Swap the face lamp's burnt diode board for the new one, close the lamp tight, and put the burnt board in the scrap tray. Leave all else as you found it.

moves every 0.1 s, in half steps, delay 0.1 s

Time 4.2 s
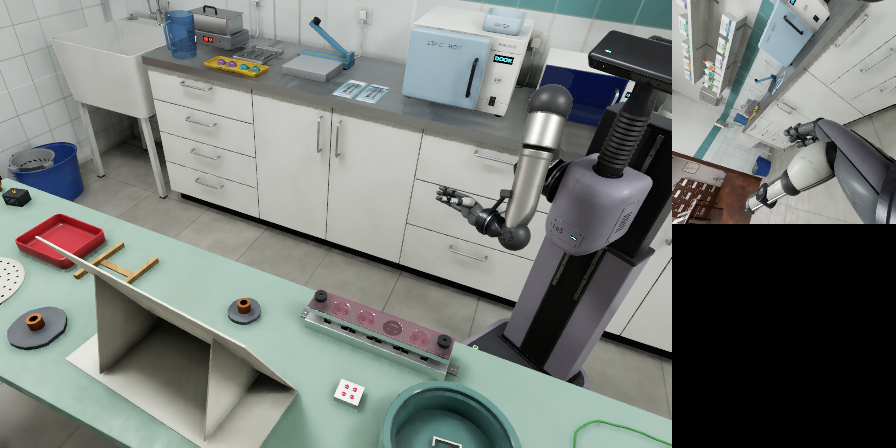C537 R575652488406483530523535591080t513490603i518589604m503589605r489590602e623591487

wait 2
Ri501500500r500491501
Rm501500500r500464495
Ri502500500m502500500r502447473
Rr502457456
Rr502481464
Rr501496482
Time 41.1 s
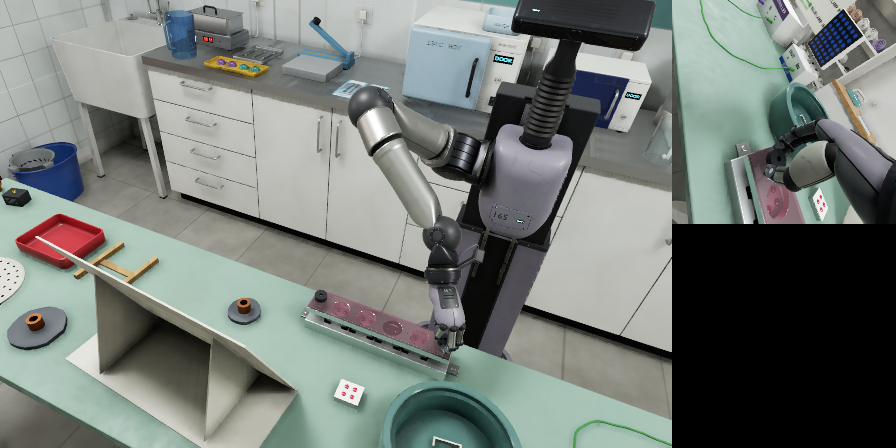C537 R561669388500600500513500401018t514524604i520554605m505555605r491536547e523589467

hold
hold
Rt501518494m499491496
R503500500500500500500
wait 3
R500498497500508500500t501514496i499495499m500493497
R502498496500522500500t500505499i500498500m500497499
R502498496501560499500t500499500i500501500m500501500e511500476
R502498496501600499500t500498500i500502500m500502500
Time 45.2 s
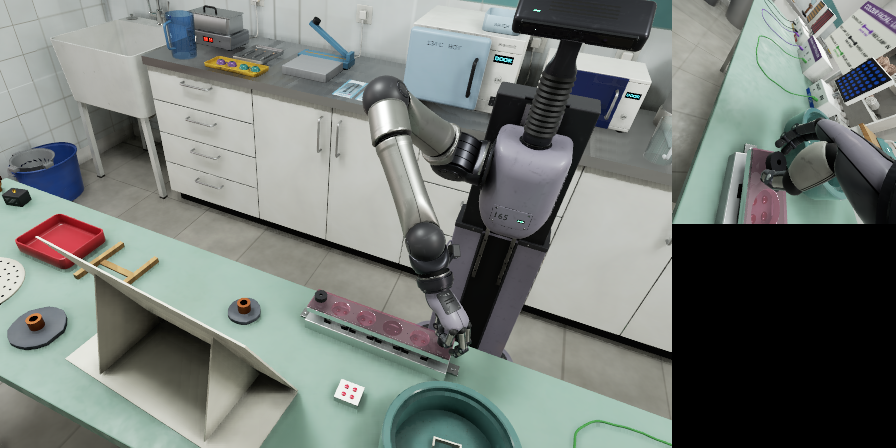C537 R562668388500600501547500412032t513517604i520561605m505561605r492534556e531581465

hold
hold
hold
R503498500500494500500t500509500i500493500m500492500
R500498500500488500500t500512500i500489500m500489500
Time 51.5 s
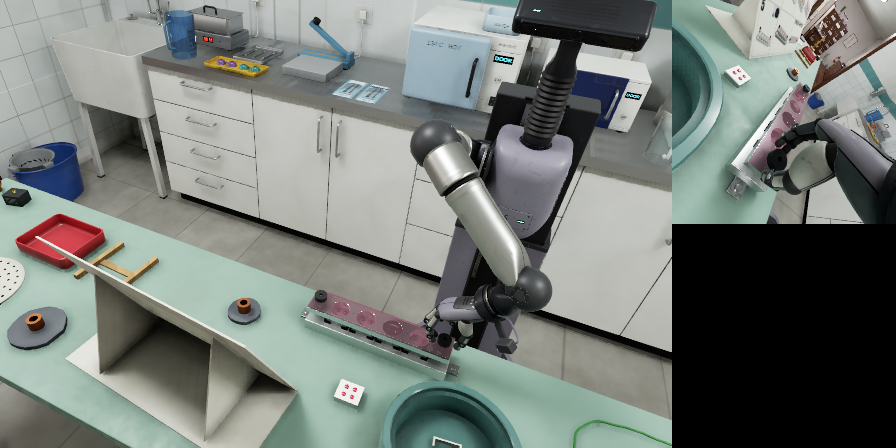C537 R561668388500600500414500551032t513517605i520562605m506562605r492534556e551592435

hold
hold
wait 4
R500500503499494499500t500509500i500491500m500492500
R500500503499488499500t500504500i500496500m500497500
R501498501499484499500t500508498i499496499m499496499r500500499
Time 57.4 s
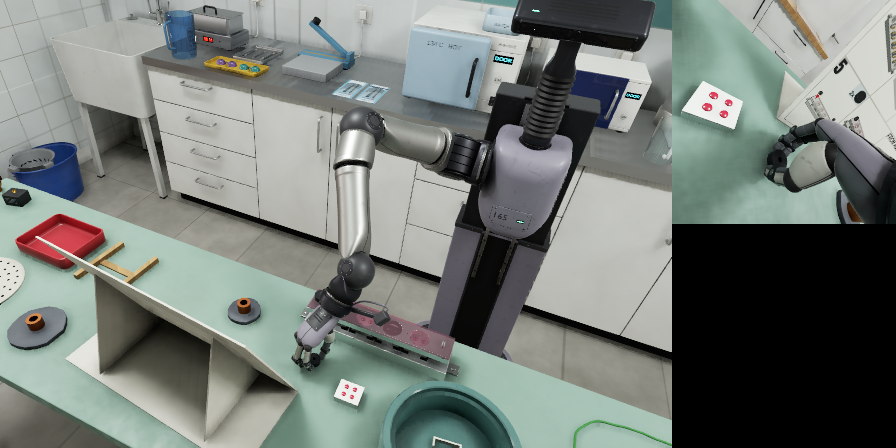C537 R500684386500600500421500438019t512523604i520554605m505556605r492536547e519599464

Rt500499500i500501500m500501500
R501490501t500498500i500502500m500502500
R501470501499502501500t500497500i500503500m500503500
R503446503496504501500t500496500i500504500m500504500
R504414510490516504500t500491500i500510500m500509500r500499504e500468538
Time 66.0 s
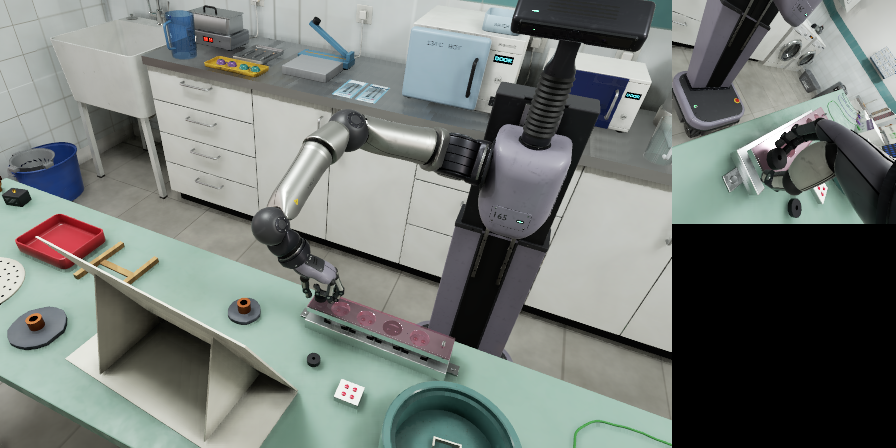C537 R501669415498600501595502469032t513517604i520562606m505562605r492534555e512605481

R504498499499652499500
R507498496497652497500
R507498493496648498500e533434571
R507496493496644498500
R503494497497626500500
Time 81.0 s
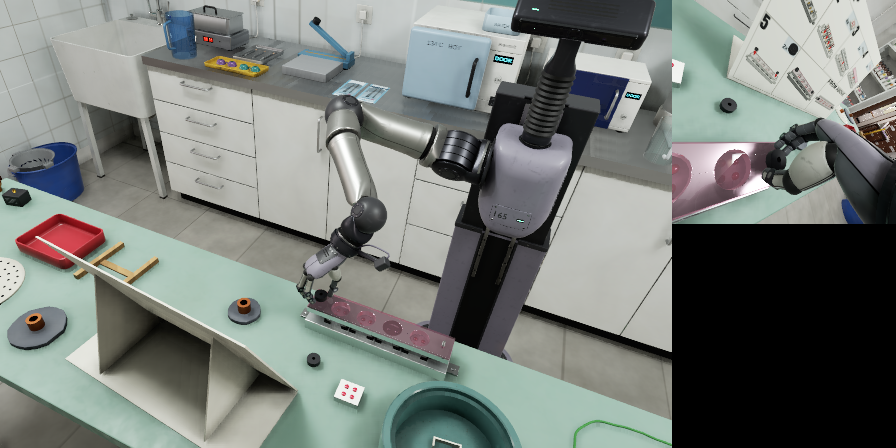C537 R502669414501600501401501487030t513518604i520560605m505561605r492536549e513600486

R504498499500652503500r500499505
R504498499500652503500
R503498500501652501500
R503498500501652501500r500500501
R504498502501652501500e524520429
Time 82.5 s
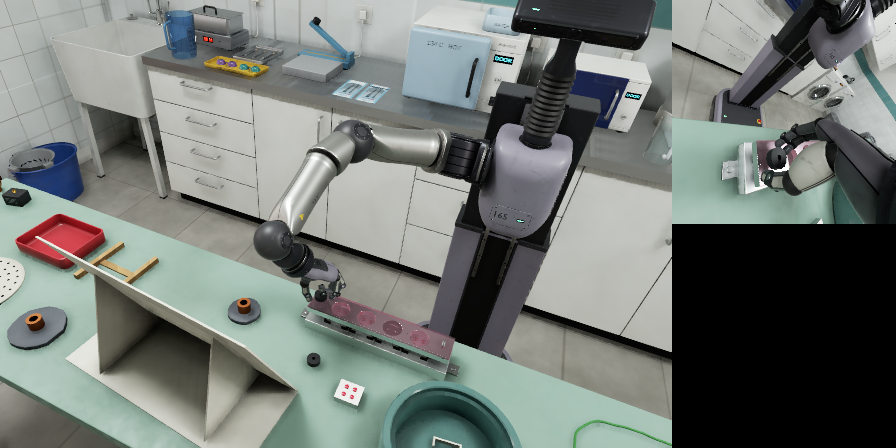C537 R501669414499600500599501513032t513517604i520561605m505562605r492534555e513606473

R506498500499652499500
R506498500499654499500
R506498500497654497500
R507498496496652498500e519468603
R509498492496646498500
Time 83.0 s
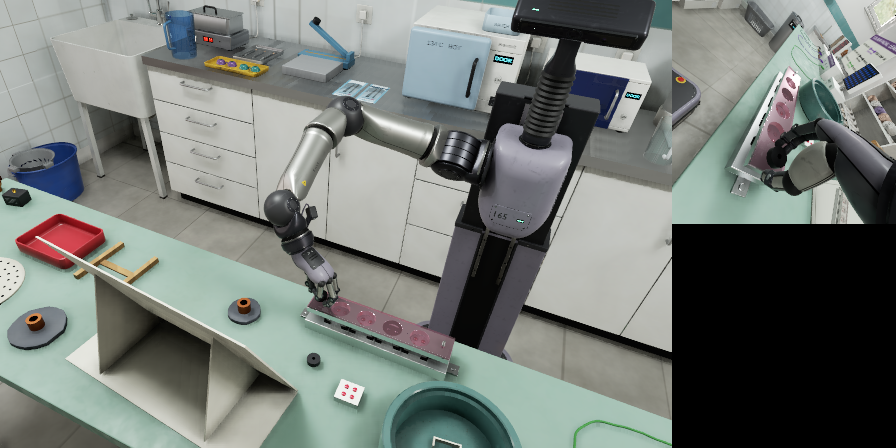C537 R501669415499600502560502420032t513517604i520561605m505562605r492534555e513604499

R506496495497640500500
R501494499496610498500
R497494503496570498500
hold
hold
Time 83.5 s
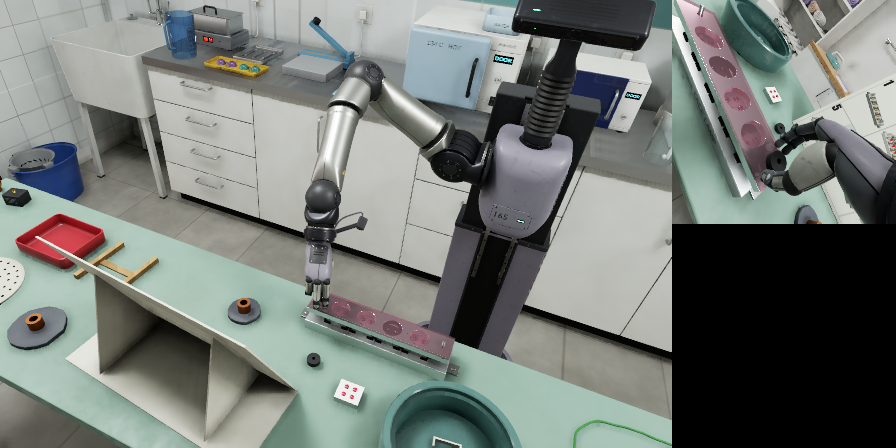C537 R502669414500600500488500401032t513517604i520561605m505562605r492534555e523584496

hold
hold
R504498499501494501500t500505500i500494500m501496500
R503498500501488501500t500512500i500489500m501489500
R503498500501484501500i500494499m500489500
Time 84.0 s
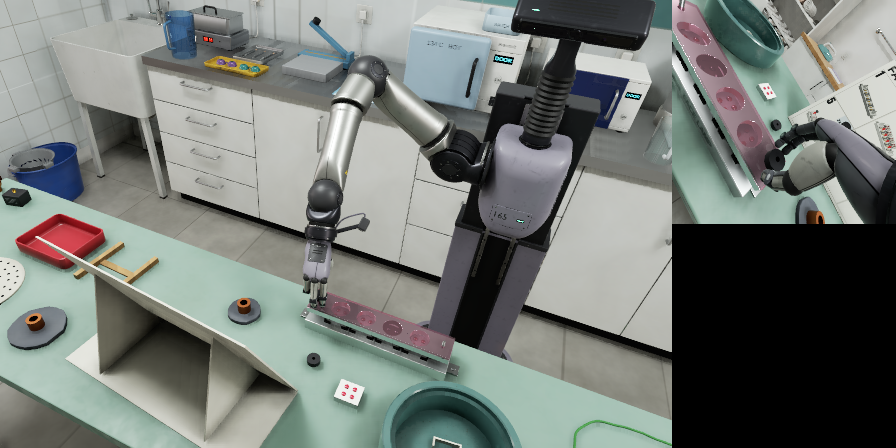C537 R502669414500600500487500401023t513521604i520556606m506558605r492534555e523584496

R500498500500476500500t500498500i499494500m500496500
R502500496500442500500t500504499i499496499m500499499
R500500497500406500500t500513496i499492498m500496498r500500498
R497500500500374500500t501521493i499491497m500493497e444624495
R496498501500358500500t500523493m499493497r500500498
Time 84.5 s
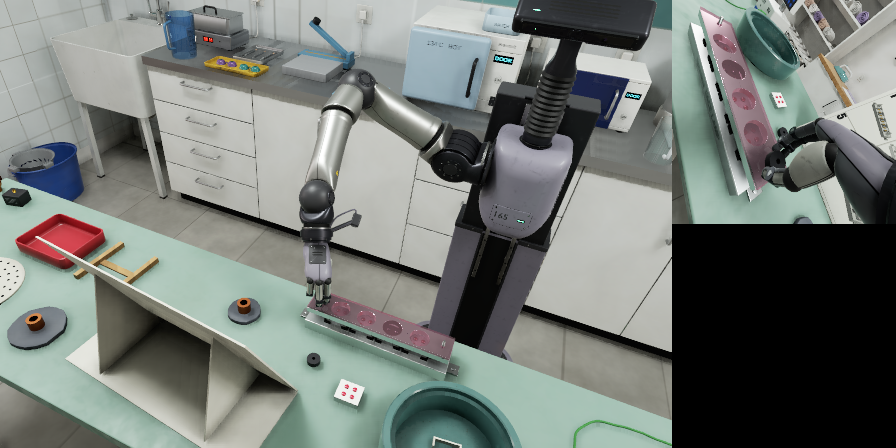C537 R502669414500600501530502405018t515522604i520552605m506554605r492534554e514601501

R496498498499350499500i498491497m499492497r500500498e478548406
R499498496497348497500t497519494i498489497r500500498e489532382
R500498494497348497500m500490496r500500498
R502498493499348496500i498488496r500500498
R504500493500348497500
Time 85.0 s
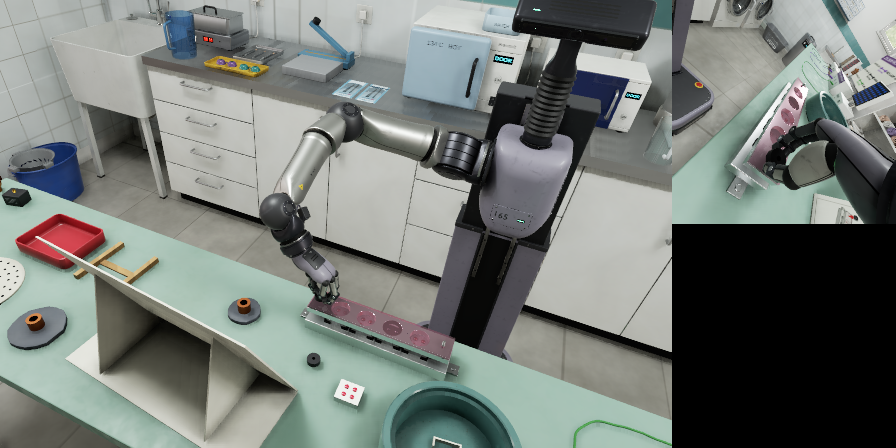C537 R502668415499600501594501466017t516525604i521554606m505556605r492534551e512607480

R504500493501346499500t496517494r500500498
R506498495500346500500
R506498495501346499500
R506498495501348499500r500501498
R507498496503348500500
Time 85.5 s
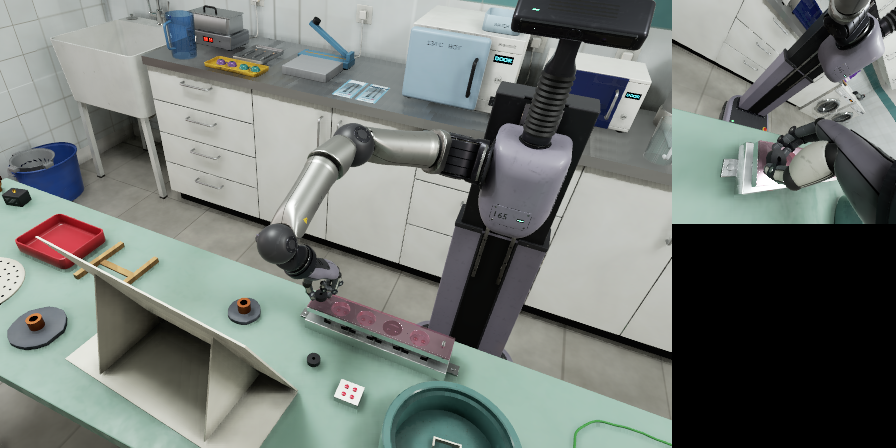C537 R502668415500600500577501564017t514524604i521553605m505555605r492534549e517608460

R507498496501348501500
R506498497501346501500
R507498499501346501500
R507498499501346501500
R506498500500346500500
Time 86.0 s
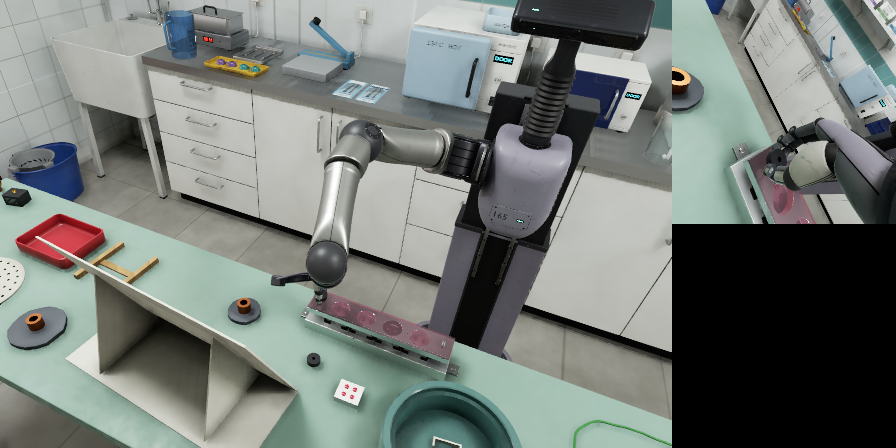C537 R502668414500600500484500599017t514524604i521553605m505555605r492535547e519601461

R506498500501346499500
R506498500501346499500
R504498502501346501500i498491497r500501500
R504498502500346500500e467518623
R504498502500346500500
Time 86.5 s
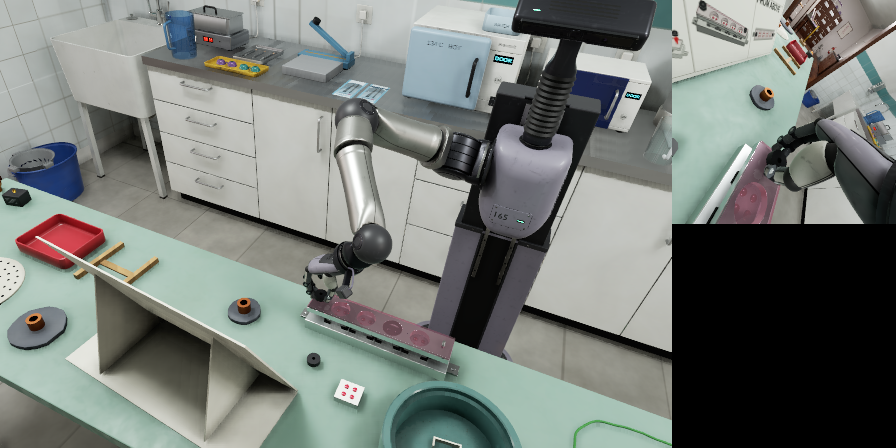C537 R502668414500600500407500537017t513523604i520552605m505554605r492536547e515598479

R504498502500346500500
R504498502499348501500
R504498502499350501500
R504498502499354501500
R503498500497388503500
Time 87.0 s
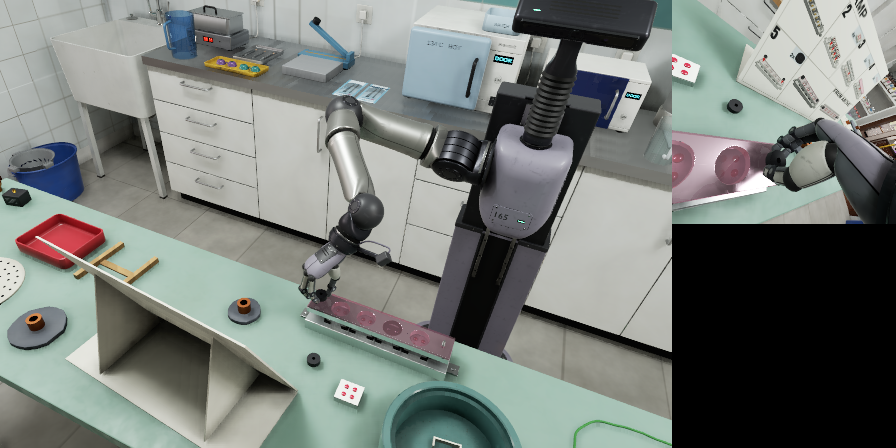C537 R502668414501600501421502439017t514523605i521552605m505554605r492536547e511614505

R501498499497430503500
R500498500
hold
hold
hold
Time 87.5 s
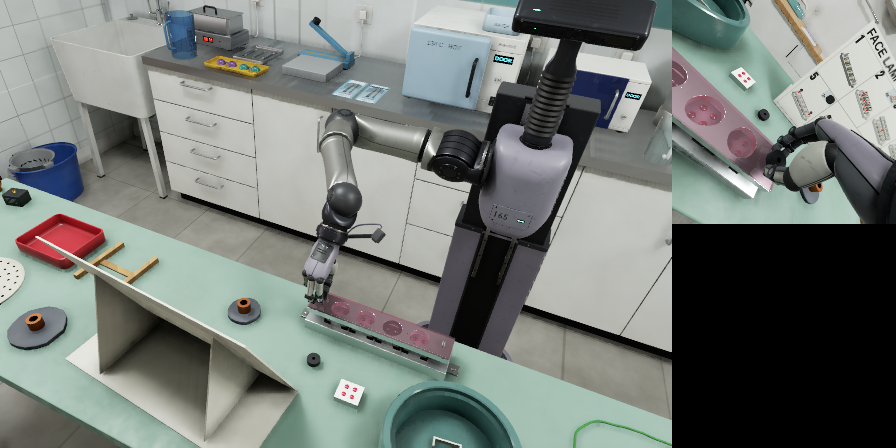C537 R502668414500600500451500413017t514523605i521552605m505554605r492536547e512621510

hold
R500498500
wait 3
R500498500500506500500t498514496i499494499m500493498
R500498500500518500500t499504499i500498499m500498499
R501498499500558500500t500499500i500501500m500501500e497460470
R501500499500600500500t500498500i500502500m500502500
R503498497500632503500t500497500i499503500m500503500
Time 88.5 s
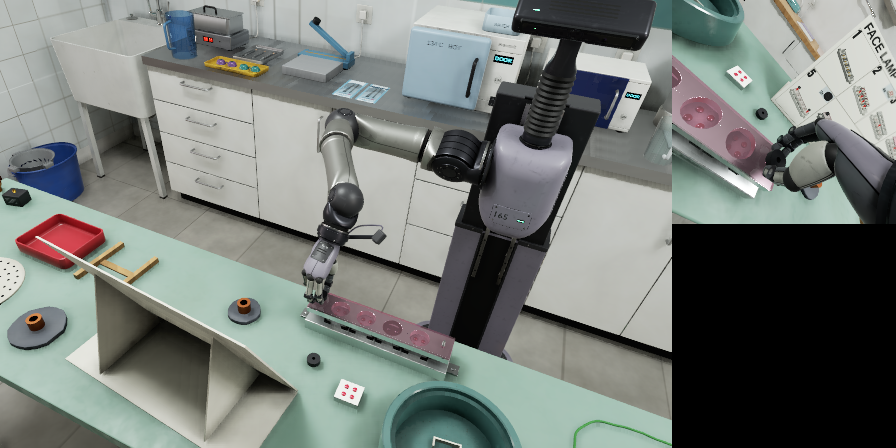C537 R502668414501600501438501422021t514521605i521553606m506556605r492536547e511616506

R502498496500646503500t500496500i499505500m500504500
R502498496498650504500t500495500i499508500m500505500r500499504
R502498496498652504500t499497500
R503498497498652504500i500503500r500499504
R504498499500652503500r500499504
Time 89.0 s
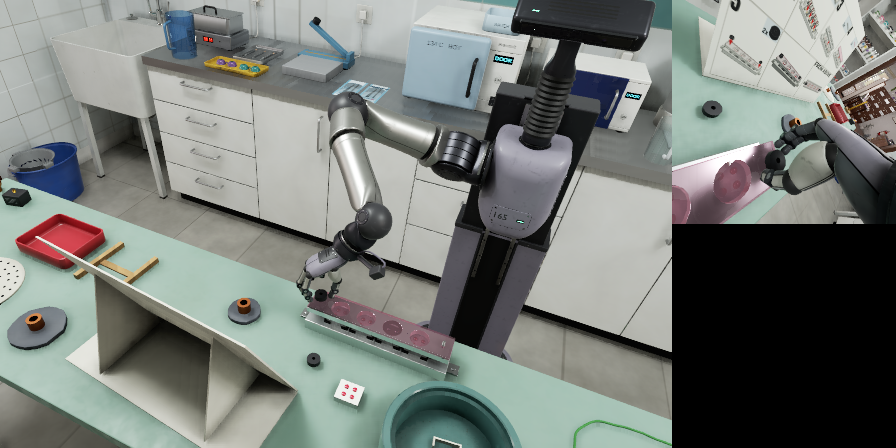C537 R501668414500600501400500510033t513516605i520562606m506562605r492535551e515598480

R504498499499652501500r500499504
R503498500500652500500
R503498500500652500500e524520417
R504498502501652501500t500501500r500500501e525518427
R504498502501652501500
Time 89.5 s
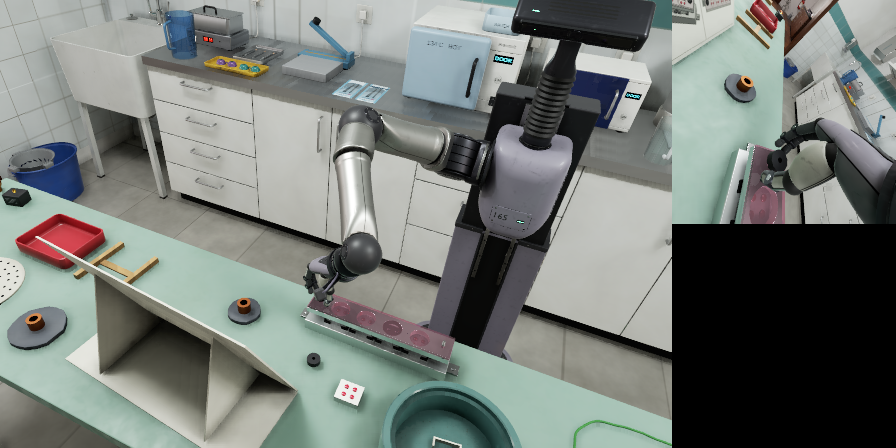C537 R501668414500600500469500595033t513516605i520562606m506562605r492534555e520600461

R504496502500652503500
R503496500499652501500
R501498501500652500500
R503498503500652500500
R503498503500652500500
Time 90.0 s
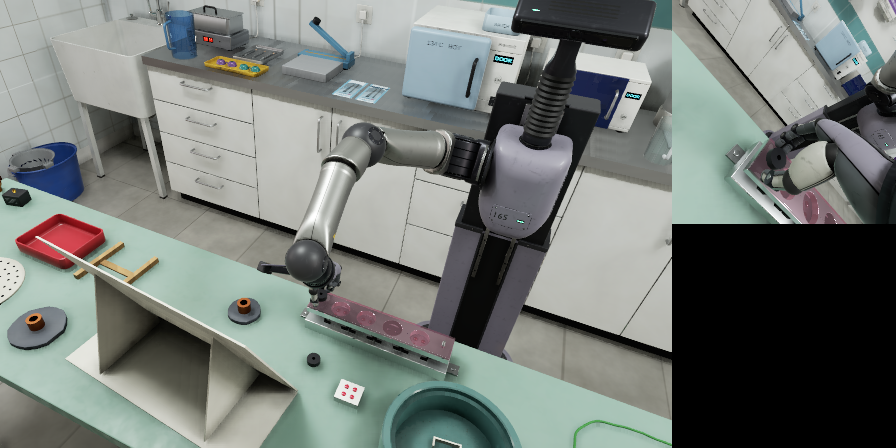C537 R502668414499600500558500581033t513517605i520562606m506562605r492534555e519606458

R503496503500652500500
R503496503500652500500
R504496502499652499500
R506498500499652499500e475486635
R506498500499652499500
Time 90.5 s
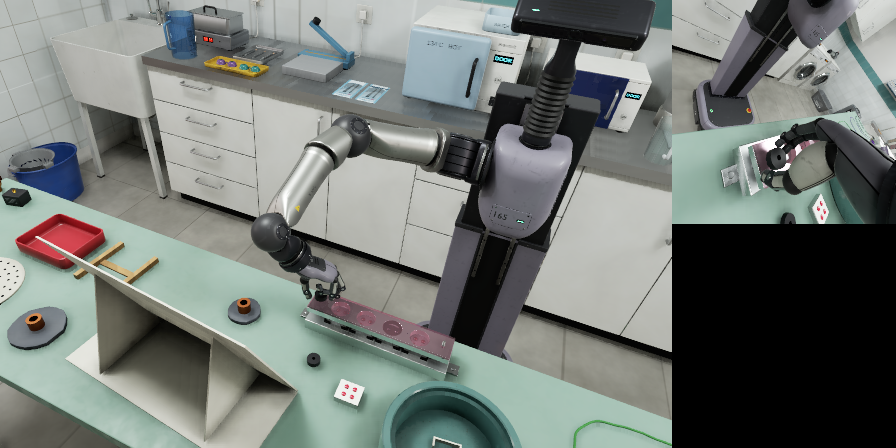C537 R501668414499600501600501490033t513517605i520562606m506562605r492534555e513605478

R506498500499652499500
R506498497497652500500
R507498496497652500500e523458598
R507496493497648500500e545406548
R504496496496642498500e574356486
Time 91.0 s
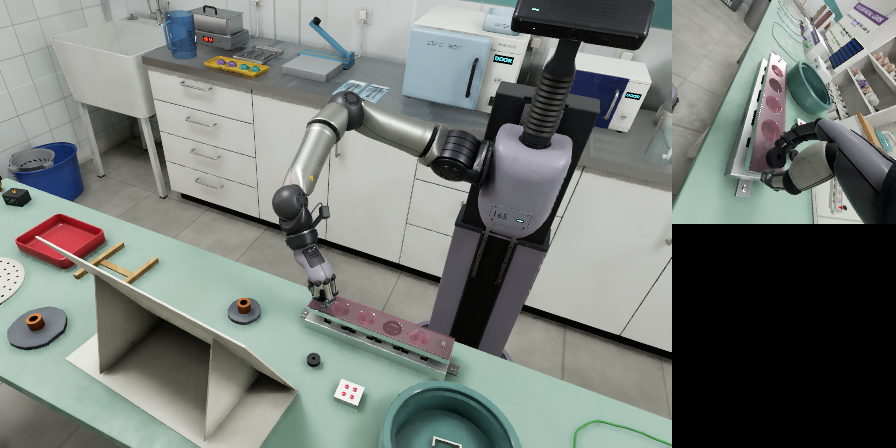C537 R502669414499600502542502409033t513517605i520562606m506562605r492534555e515599500

R500494500494608500500
hold
hold
hold
R500500500500502500500
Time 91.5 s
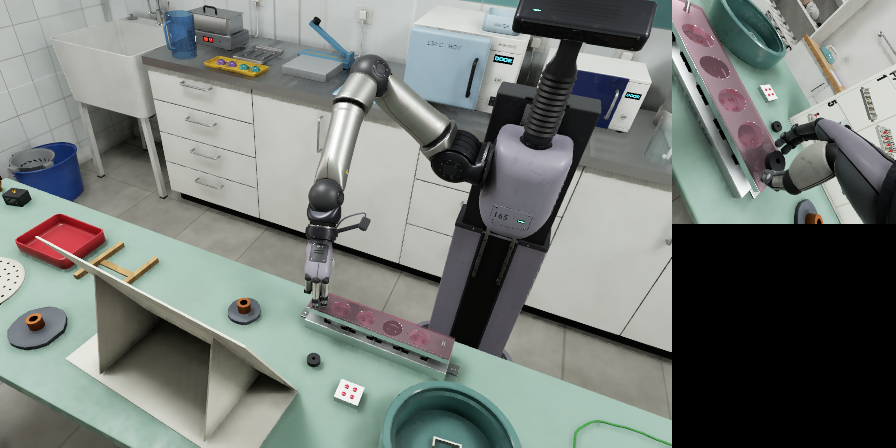C537 R502668414500600500486500401032t513517605i520562606m506562605r492534555e524582495

hold
R504498499
R503498500500498500500t500507500i500492500m500493500
R503498500500492500500t500506500i500494500m500494500
R500498500500488500500t500508499i499495499m499496499r500500499
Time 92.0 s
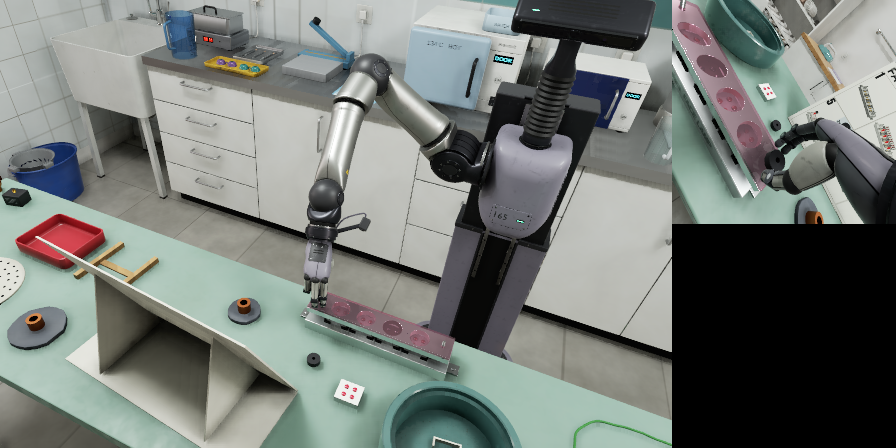C537 R502668414500600500486500401026t513520605i520558606m506559606r492534555e524582495

R500498500500484500500t501514496i499494498m499495498r500500497
R500500497500466500500t502520493i499492497m499493496
R502498496501428501500
R500498494501390501500t501519494i499491498m500492498r500500498
R497498497500364500500m500493498r500500498
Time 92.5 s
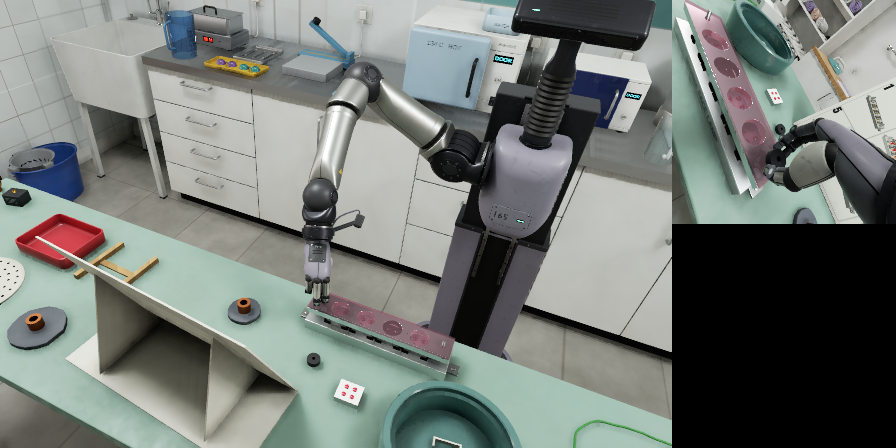C537 R502668414500600501511501401018t514523604i520554604m504555604r492534553e516596501

R497496497499354499500t500519494i499494499r500500498
R500498497499350499500m500495498r500500498e478550400
R502498496497348497500t498519494i498492497r500500498
R502498496499346496500t497518494m501494498r500500498
R504498496499346496500
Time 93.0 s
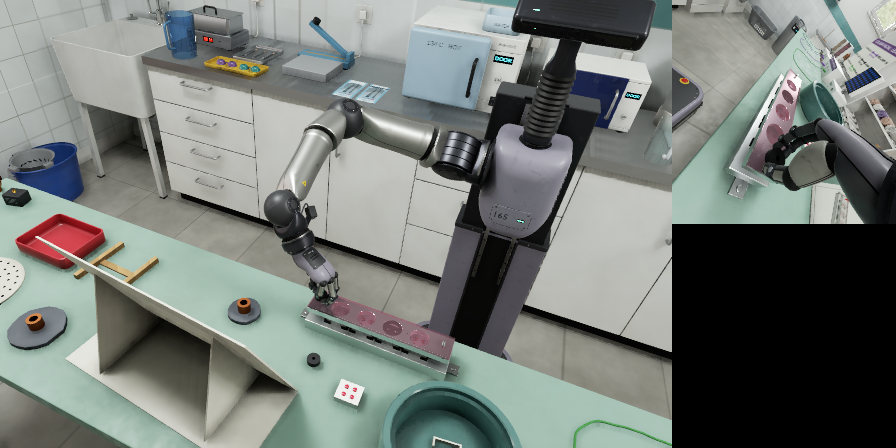C537 R502668415498600501589502454018t516525604i520555605m504556604r492534549e511607483

R506500495500346497500
R506500495500346497500t496516494i499490497m500491497r500501499
R507500496501346499500
R506498497501348499500
R506498497503348500500
